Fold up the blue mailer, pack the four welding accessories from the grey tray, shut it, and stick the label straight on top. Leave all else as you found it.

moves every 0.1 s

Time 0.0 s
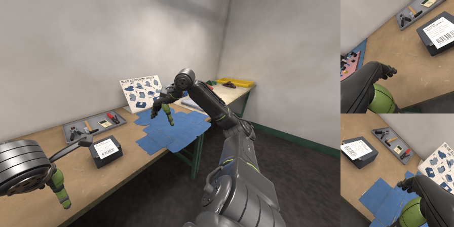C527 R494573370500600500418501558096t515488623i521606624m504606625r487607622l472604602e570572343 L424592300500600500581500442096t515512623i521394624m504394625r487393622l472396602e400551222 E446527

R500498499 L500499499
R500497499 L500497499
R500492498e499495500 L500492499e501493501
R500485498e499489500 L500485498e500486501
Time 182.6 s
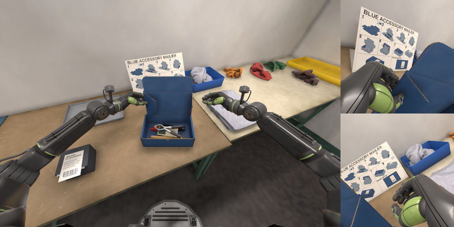C546 R551603367412542522524500597013t515539621i520566624m504567624r487569622l473569610e622591266 L471602365589542519521500402010t515461621i521437623m504435624r487434622l473432609e391595271 E500546

R528481504502498493500t500483504i501506501m500505501l500507500e512477498 L456499499500496500500t500512502i500491501m500492501r500492500l500492500e479482483
R509465500503495487500t500491503i500500501m500499501r500499500l499500500 L454499500500496500500t500515503i500490502e480480484
R500458498504494483500m500499500 L453499503t500513503i500495501m500496501
R497459498505494483500i500498500m500498500r500497499l500497500 L457496505500500501500t500511502i500495501m500495501r500496499l500496500
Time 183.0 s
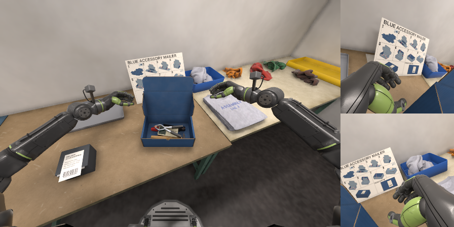C546 R556589367421558519516491598027t515526624i521568625m504568625r487570622l472572609e626581268 L452602367588543522525500403034t515476623i521428625m504428625r487426622l473424609e383587264 E500546

R492459498505495483500 L474484504498503506500
R484460498505495483500 L491471502496506512500t500507500i500495500m500495500r500495500l500495500
R475461498506496483500 L498465500495507515500t500505500i500496500m500496500
R467462498506498484500 L500465500495507516500t500506500i500495500m500496500r500495500l500496500
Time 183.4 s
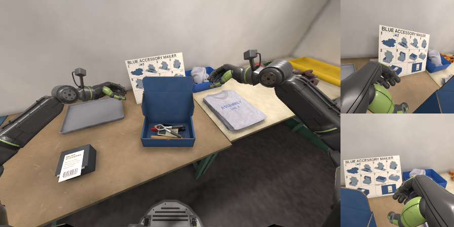C546 R548574367436575519506480598026t515526625i521568625m504568625r487568621l473570609e623575277 L446591367580559512517498401047t515484624i521422625m504422625r487421622l473419610e382580267 E500546

R463462498506498484500 L503465500495506516500m500496500l500497500
R465464498506498484500 L507466499495506516500
R479478498504499490500 L515469498496507516500i500499500m500499500
R493492498 L522470498497507517500
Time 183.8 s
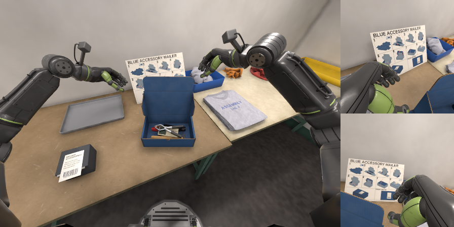C546 R537562367450583524500473596026t515526625i521568625m504568625r487568621l473570609e615567289 L450578367564576501508494401053t515487624i521419625m504419625r487418621l473416610e387572278 E500546

L528471497497506517500
L530471496497505517500
L529472497497505517500
L526474497497506516500
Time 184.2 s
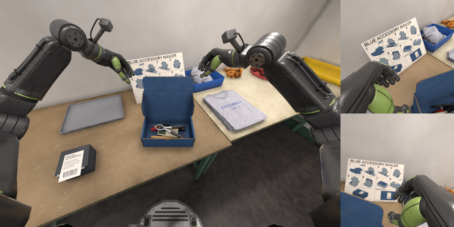C546 R537562367450583524500473596026t515526625i521568625m504568625r487568621l473570609e614567290 L461567366543590492502491400054t515487624i521419625m504419625r487418621l473416610e396561292 E500546

L516484497498504510500
L505494498
hold
hold
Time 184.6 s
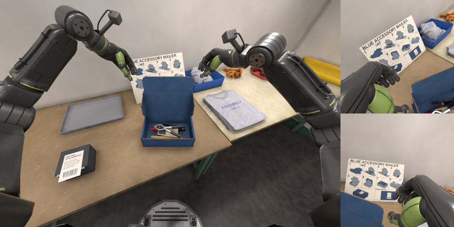C546 R537562367450583524500473596026t515526625i521568625m504568625r487568621l473570609e614567289 L463564365537592490501489401054t515487624i521419625m504419625r487418621l473416610e401556296 E500546

hold
hold
L501499499
hold
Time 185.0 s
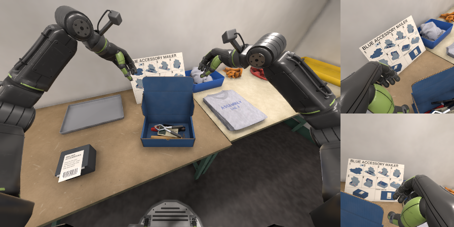C546 R537562367450583524500473596026t515526625i521568625m504568625r487568621l473570609e614567289 L463564365537592490501490401054t515487624i521419625m504419625r487418621l473416610e401557296 E500546

hold
R500498498
hold
R497498499501500499500
R480497500504502496500
R461496501506503492500e474492524
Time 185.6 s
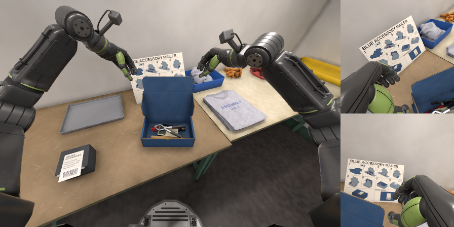C546 R534562367452584526500470596026t515526625i521568625m504568625r487568621l473570609e611567292 L463564365537592491501490401054t515487624i521419625m504419625r487418621l473416610e401557296 E500546

R455498502506503491500e469491526 Le499497499
R460502502506503492500
R474511500504502494500
R487519499502502497500
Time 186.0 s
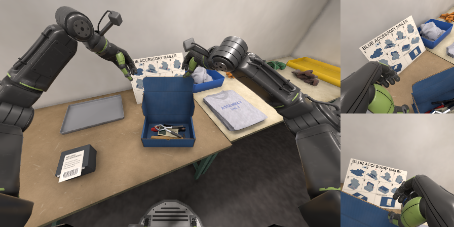C546 R519564368463586534500463593026t515526625i521568625m504568625r487568621l473570609e601565300 L464565365538592490500490401054t515487624i521419625m504419625r487418621l473416610e402556295 E500546

R495524499501501498500
R497524498500500498500
R498515498
R499505499
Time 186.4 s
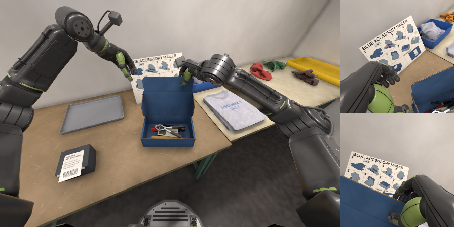C546 R516573368466587535500463593026t515526625i521568625m504568625r487568621l473570609e599570300 L463565365537592490500490401054t515487624i521419625m504419625r487418621l473416610e401556295 E500546

hold
hold
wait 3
R502498499
hold
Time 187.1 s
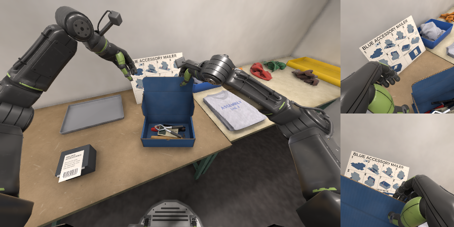C546 R517574368466587535500463593026t515526625i521568625m504568625r487568621l473570609e599570300 L463565365537592491501490401054t515487624i521419625m504419625r487418621l473416610e401556295 E500546

hold
hold
Rt500505500i500496500m500495500r500496500l500495500
R500499499
Rt500505500i500496500m500495500r500496500l500495500
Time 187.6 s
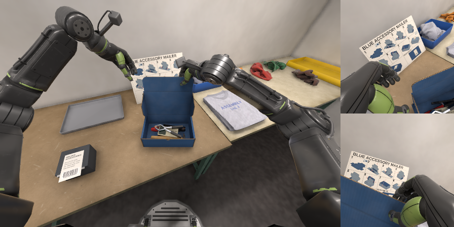C546 R517573368466587535500463593018t515530625i521564625m504563625r487565621l473566610e599570300 L463565365537592490500490401054t515487624i521419625m504419625r487418621l473416610e401556295 E500546

Rt500505500i500496500m500495500r500496500l500494500
Rt500505500i500496500m500495500r500496500l500494500
Rt500505500i500496500m500495500r500496500l500494500
Rt500505500i500496500m500495500r500496500l500494500
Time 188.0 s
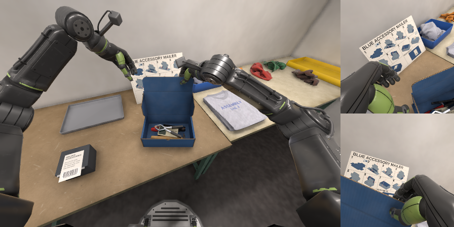C546 R517574368466587535500463593008t515536625i521560625m504557625r487560621l473559610e599570300 L464565365537592490500490401054t515487624i521419625m504419625r487418621l473416610e401556295 E500546

Rt500505500i500496500m500495500r500496500l500494500
Rt500505500i500496500m500495500r500496500
Ri500495500m500495500r500496500
R501500497504501500500t500501499i500495500m500499500r500496500
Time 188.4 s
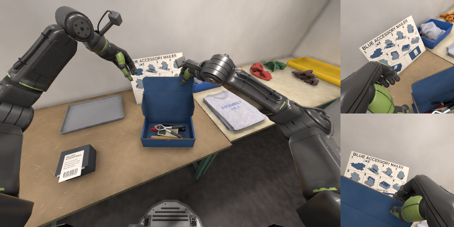C546 R517573368466587536500462593001t515538625i521555626m504553626r487555621l472554610e599570300 L463565365537592491500490401054t515487624i521419625m504419625r487418621l473416610e401556295 E500546

R501501494512501500500t501508497i500498499m500499499r500493500l500498499
R500503491517500500500t502519493i499494497m500497498 L511499501499500502500
R500504490518500500500t503527489i499489495m500494497e509516490 L530498505498501506500
R501506491518500500500t503528488i499487495m501493497r501496498l501498499 L544498509497502509500
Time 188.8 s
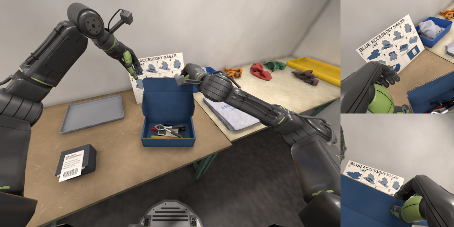C546 R517574366466576555500441581000t515540624i521556625m504553625r487551622l472555610e603575297 L471564367532594488500487401054t515487624i521419625m504419625r487418621l473416610e406554299 E500546

R501508492518500500500i499487494r502495498 L547500510496502510500
R501512492518501500500i499486494m501493496 L542506510496502510500
R500516492518501500500t502526489 L535516510497501508500
R500520492517501500500t501524489 L527526510498501507500
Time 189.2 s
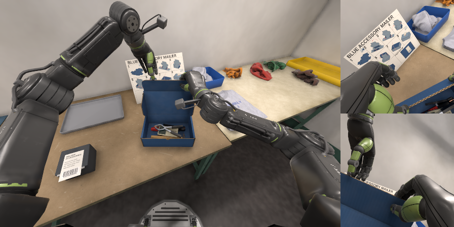C546 R516575363466558574500421562000t516543624i520557625m505554626r488552623l472556610e605585292 L487569372519596482500482402055t514489624i521419625m504419625r487418621l473416610e425549308 E500546

R500524493517501500500 L521534511498501506500
R500525494518501500500t501521490i500484494m500490495r501492496l501497499e499531480 L515532509498501504500e517508505
R500524495518500501500 L507519504t505491501
R499524495518500501500t501523490i499488495m500491496r501493497 Lt505489501
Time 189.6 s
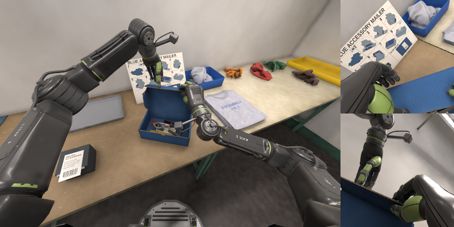C546 R517584361466536587500408539000t516541624i522554625m504553625r487552622l473552609e605597283 L492579374514597479499479402056t514490624i521419625m504419625r487418621l473416610e432551310 E500546

R499527496517500500500 L499500499501499500500t504490500
R499523498513500500500 Lt500499500
R500515499t502526488i500491496m501492496
R500509500500499501500 Lt499503500
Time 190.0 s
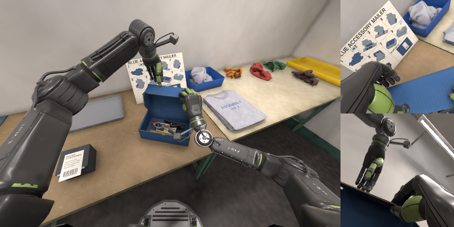C546 R517589360467521592500403522000t515540625i520553624m504554625r487554623l473553609e602605278 L492579375514597479500479402053t516486624i521419625m504419625r487418621l473416610e432552311 E500546

hold
hold
hold
Rt503530486i500490496m500490496r501490495 L504502502500507500500t500501500i500498500m500498500r500499500l500498500
Rt503531485 L507505504500513500500t500502500r500498500
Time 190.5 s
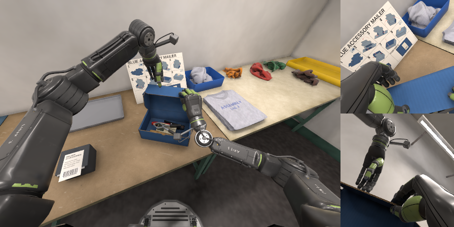C546 R517589360467521592499402522000t515540625i521553624m504554625r487554623l473553609e602605278 L493579375513597479496479402054t515488624i521419625m504419625r487418621l473416610e433552311 E500546

L509508505500513500500i500498500
Rt503524490i499492497m501492497r502493497 L507509503501511500500t499500500i501500500m500501500r501500500l500501500
R500505500t501508497i499497499m500497499r501497499 L504511500t500499500i500501500m500501500r500501500
R500504500t500499500i500501500m500501500r500501500l500501500 L501512498500502500500i500501500m500500501r500503500l500503500
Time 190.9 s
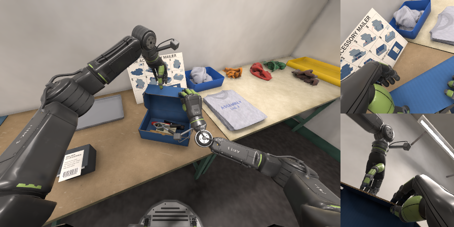C546 R517589360467521592500402522000t515540625i522553625m504554626r487555622l473553609e602605278 L495584377509597477481480404056t515489624i521418625m504418625r488417621l473415610e435554311 E500546

Rt500497500i500503500m500503500r500503500l500502500 L500512497t500495500i500503500m500501500r500502500
R500502500t500500499i500501500m500501500r499500500l500501500 L499510496t500499500i500501500m500501500
Rt500498500i500502500m500502500r500501500l500502500 L499506497t500495500i500503500m500502500
R499499500t500490500i500509500m500508500r500511500l499510500 Lt499500500i500501500
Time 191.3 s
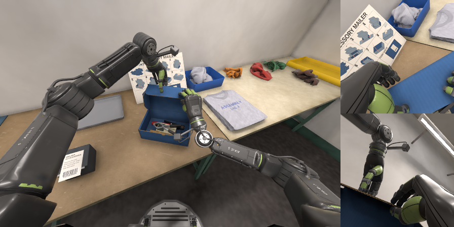C546 R517590360466522591500403524004t514537625i522555625m504557626r486557623l473555609e602605278 L495588376509597477481479404053t515487624i521420625m504419625r488419621l473418610e434557311 E500546

Rt500488499m500509499r500511499l500509500 Lt499500500m500501500
Rt501492500r501508499l500508500 Li500499500
R500498499i499503501r501501499l500505500 L499500499
R499498496500501500500i499503500m500502500r501500500l499505500 Lt500497500
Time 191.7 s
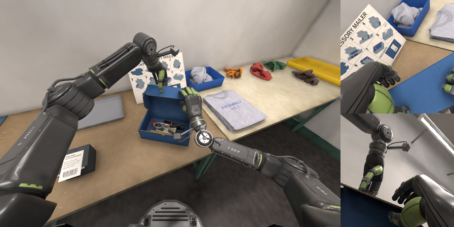C546 R516590360466523591500403524023t515527624i522564625m504566625r487567622l473566609e602605278 L495588375509597477481479404054t515489624i521420625m504420625r488419621l473418610e434557311 E500546

R496497481499507500500
R494497465498513500500t500499500i500502500r500501500l500503500e487516493 L499501497t500498500r500501500
R502498462495513500500e491515490 L498505484502500499500t500494500i500503500m500501500
R515500468494510501500e503509486 L496511472503500499500t500492500i500504500m500502500
